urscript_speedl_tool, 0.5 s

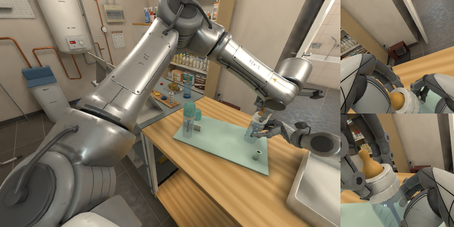R 391 422 457, -69 58 43, 52 -2 85, 48, tips 13 19 134, 25 82 135, 7 83 135, -11 80 131. L 392 335 457, -1 100 1, -41 0 -91, 43, tips 14 -20 134, 26 -78 135, 7 -80 136, -11 -44 66. Base. Camera 501, 0 58 81, 100 0 0

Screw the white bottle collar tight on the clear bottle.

speedl(in_tool([0.000, 0.000, 0.001, 0.00, 0.00, 0.00]), a=5) # right
rq_move(175) # right
set_thumb([0.000, 0.000, 0.000]) # right
set_index([0.000, 0.000, 0.000]) # right
set_middle([0.000, 0.000, 0.000]) # right
set_ring([0.000, 0.000, 0.000]) # right
speedl(in_tool([0.000, 0.002, 0.000, 0.00, -0.01, 1.76]), a=5) # left
rq_move(185) # left
set_thumb([0.002, 0.000, 0.000]) # left
set_index([0.000, 0.000, 0.000]) # left
set_middle([0.000, 0.000, 0.000]) # left
set_ring([0.000, -0.004, -0.009]) # left
set_base([0.000, 0.000, 0.000])
